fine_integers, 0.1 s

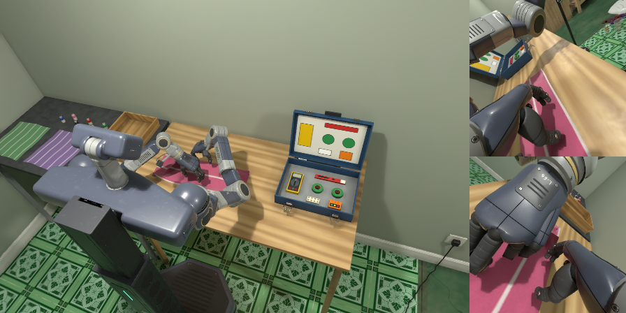R 526 28 54, 0 -1 -100, -1 100 -1, 62, tips 15 8 124, 24 85 125, 6 85 125, -10 40 66, -21 39 59. L 412 26 57, 0 0 -100, 0 100 0, 62, tips 15 -8 124, 24 -85 126, 7 -85 126, -10 -40 66, -21 -39 59. Base. Camera -366 -630 1250, 60 32 -74, 37 -92 -10
52647,2801,5429,112,-31388,106,6212,1504,800,12421,2376,8508,12525,642,8516,12518,-980,4007,6602,-2114,3912,5913,41223,2635,5696,37,-31404,19,6172,1506,-822,12435,2399,-8479,12558,671,-8508,12561,-1028,-4030,6586,-2118,-3939,5924,0,0,0

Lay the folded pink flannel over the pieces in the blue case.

52553,3025,4361,386,-31376,110,6205,1510,785,12468,2375,8524,12526,643,8499,12516,-987,4005,6548,-2087,3910,5913,41223,2653,4744,311,-31392,23,6178,1514,-787,12423,2397,-8497,12558,669,-8524,12564,-1034,-4030,6578,-2082,-3940,5942,1,4,1
